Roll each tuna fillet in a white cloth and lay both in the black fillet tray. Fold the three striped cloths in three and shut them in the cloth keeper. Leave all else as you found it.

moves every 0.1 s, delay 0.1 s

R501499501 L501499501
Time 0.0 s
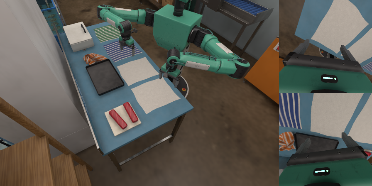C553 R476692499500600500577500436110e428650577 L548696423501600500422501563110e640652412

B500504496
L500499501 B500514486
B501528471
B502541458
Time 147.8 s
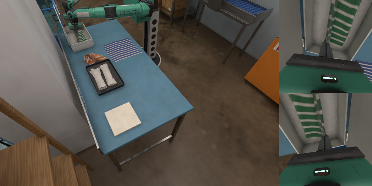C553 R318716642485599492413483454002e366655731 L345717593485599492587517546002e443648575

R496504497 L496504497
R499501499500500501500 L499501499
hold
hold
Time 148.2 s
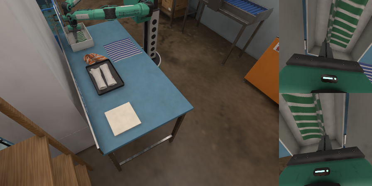C553 R315719641485599492413483454002e366657729 L342720592485598492587518546002e441651576

hold
R503501502 L503501501
R506503503 L506503503
R508505504500500499500 L509505504501500499500
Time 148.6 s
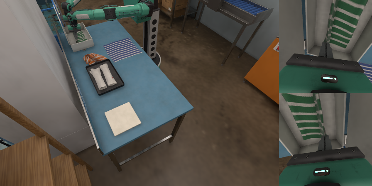C553 R316720641485598492413483454002e366657729 L343720592485598492587518546002e442651576

R510506505501500498500 L510505505
R510507505 L510507505501500498500
R510508505501500498500 L510509505501500498500
R511510506501500498500 L511510505501500498500e500504499
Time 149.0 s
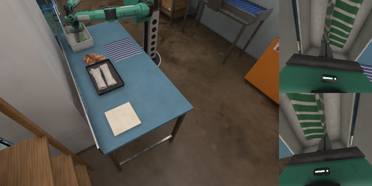C553 R319723643487599493413485453002e365658731 L346724594487599493587515546002e443652574

R512511506501500498500 L512510505501500498500e500503499
R512510506501500498500 L512510506501500498500
R511510506501500498500 L511511506501500498500
R511509506501500498500 L511510506501500498500
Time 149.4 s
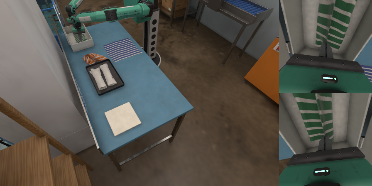C553 R324728645490599494412489453002e365659734 L351729596490599494588511546002e444652573

R511509506501500498500 L511509505
R511508505 L511508505501500499500
R511508505501500499500 L510507505501500498500
R510507505501500499500 L510507505
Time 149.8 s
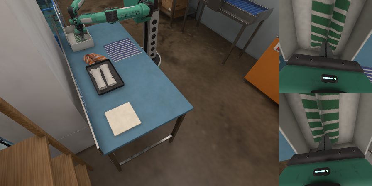C553 R328732648492600496412491453002e365661736 L355733599492600496588509546002e445654571

R509506505501500498500 L510506505501500499500
R509504505 L510505505501500499500
R510503505501500499500 L509504505e498501501
R508502504 L508503504501500499500
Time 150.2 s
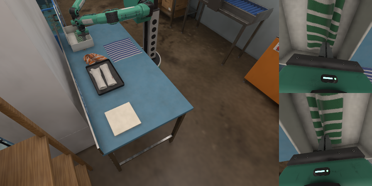C553 R332735650494600497412494453002e365662738 L359736601494600497588507547002e446655569

R506502503501500499500 L506501503501500499500
R504501502
hold
hold
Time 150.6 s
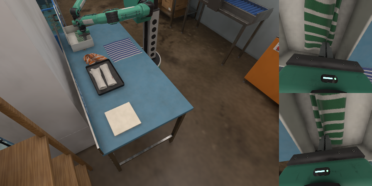C553 R334736651496600498412495453002e364663739 L361737602495600498588505547002e446655569

hold
R502498499 L503499499
R503499497 L504499498500500499500
R504499497500500499500 L504499497
R504499498500500499506 L504499498501500499510
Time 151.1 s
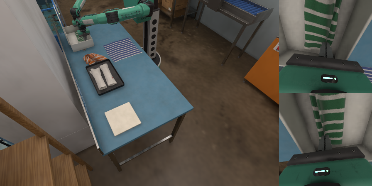C553 R334736650496600498412495453002e364663739 L361737601496600498588505547002e447655568

R504499500501500499500 L504499500501500499506
R505499502501500499507 L505499502
R506498503 L506498503500500499506
R506498503500500499506 L506498503500500499513
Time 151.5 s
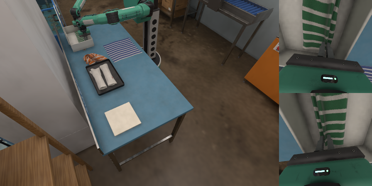C553 R336736650498600499412497453013e364663738 L363737601497600499588503547007e447655568

R506498503 L506498503
R505497502 L505497502
R503494501e500495496 L503494501501500500500
R502490501501500499500 L502490501501500499500
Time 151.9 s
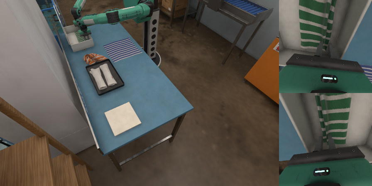C553 R338735651498600499412498453019e364662740 L365736602498600499588502547019e448654567

R502485501 L502486500
R501482500500500499503 L502482501500500499503
R501479500 L502479500e499491503
R501479501 L501479500500500500504e500490503
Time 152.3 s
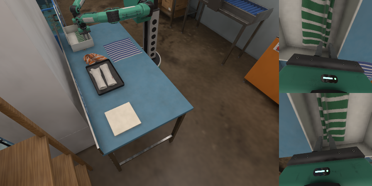C553 R338729651500600499412500453022e365659740 L365730602500600500588501547022e449652567

R500479500501500500500 L500479500e500491503
R499478499501500500504 L499478499
R498476498 L498476498
R497476498 L498475498500500500504
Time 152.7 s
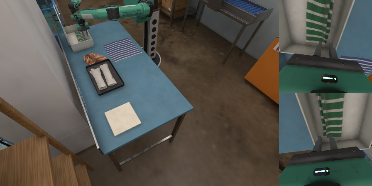C553 R337720651500600500412500453026e365655740 L364721602500600500588501547024e449647567

R496476497 L496476498
R496478497500500500505 L497479497
R498484498 L497484498
R498489499 L498489499
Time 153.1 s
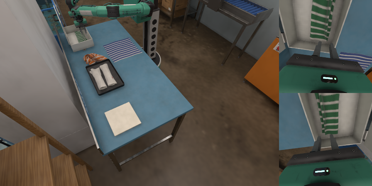C553 R335710650500600500412500453031e366651738 L363711601500600500588501547028e450643568

R499494500 L500494500e497498504
Le498499503
hold
hold
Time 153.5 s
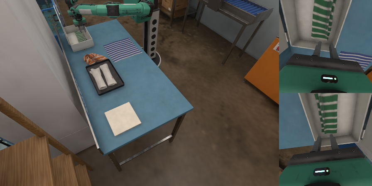C553 R335709650500600500412500453031e366650738 L362709601500600499588501547028e450642569

R499506498500500501494 L498507499500500501496
R497514496499500502488 L495514499500500501491
R495521494499500502500 L492521498499500502500
R494524493498500503495 L491524497498500503494e491513505
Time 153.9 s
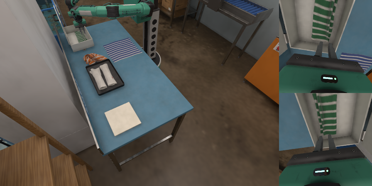C553 R334713648498600499412498453019e366651737 L360714600499600499588502547019e449644569

R494527493498500503500 L492527498498500503500e492514505
R495527494499500503495 L493527498499500503496e491515505
R496527496499500502500 L494527498499500502500
R498524497 L496525498
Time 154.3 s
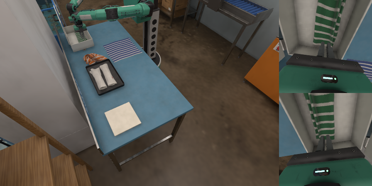C553 R331725646495600498412494453007e365657735 L356726599495600497588506547009e446649571

R500522499 L500522500
R503520501 L503520501500500501500
R505517502 L504517502
R505512503 L505513503
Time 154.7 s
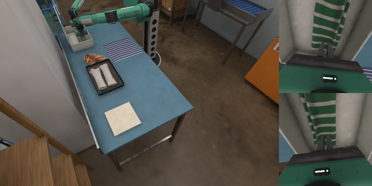C553 R331735645494600497412494453007e365662734 L356736599494600497588507547009e445655571

R506507503 L507507503
R508503504 L508503504
R510501505 L509501505500500499500
R510500505501500499500e500498500 L510500505501500498500
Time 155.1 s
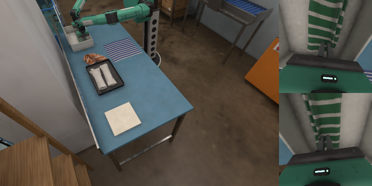C553 R333738647494600497412493453007e365664735 L359739601494600497588507547009e445657570

R510500505501500498500 L511500505501500498500e500499500
R511500505501500498500 L511500505501500498500
R511500506501500498500 L510499505501500498500
R509499506502500498500 L509499505501500498500
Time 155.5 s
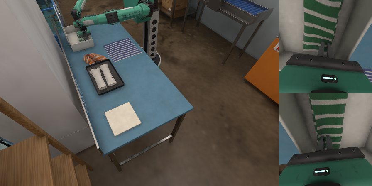C553 R337738649497600498412496453007e365663737 L363739603497600498588503547009e446656569

R508500504501500498500 L508500504501500498500
R507499503501500498500 L507500503501500498500
R504497502 L505497502
R502493500 L502493501501500500497
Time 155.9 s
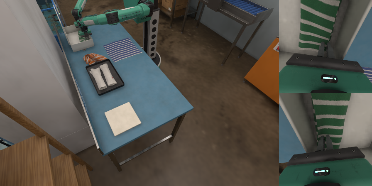C553 R340738650500600500412500453007e364663739 L365740604500600500588500547009e447656568

R501488500 L501488500
R501484500 L501484500500500500506
R500482500 L501482500
R500481500500500500506 L500481500500500500508e499491503
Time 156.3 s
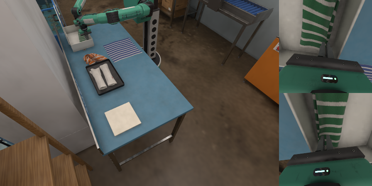C553 R340733650500600500412500453007e365661739 L366734604500600500588500547008e448654567

R500478499 L500478499e500488503
R499475499500500500506 L499475499500500500506
R498471499 L499471499
R497468498500500500506 L498468498500500500505
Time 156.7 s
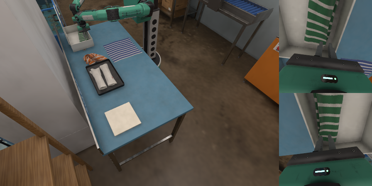C553 R339724650500600500412500453019e365657739 L365725604500600500588500547019e449649568

R497468497 L497469498
R498472498500500500506 L497471498500500500506e498489506
R498478498 L498478499
R499485499 L500485499
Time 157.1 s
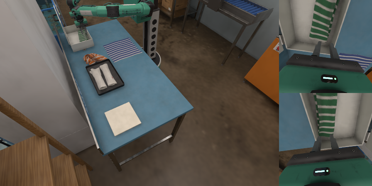C553 R338711649500600500412500453031e366651739 L363712603500600500588500547030e449643569

R500492500 L500493500
L500497500
hold
hold
R501499500 B500501500
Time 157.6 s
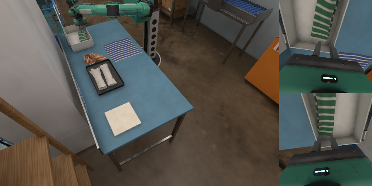C553 R337709649500600500412500453031e366650738 L363709603500600500588500547030e449642569

B499509500
B499524500
B498540501
B498550501
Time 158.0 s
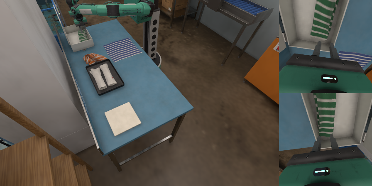C553 R339709646500600499412500453031e368650734 L364709601500600499588500547030e452642566

B497551501
B497545501
B498532501
B500515500
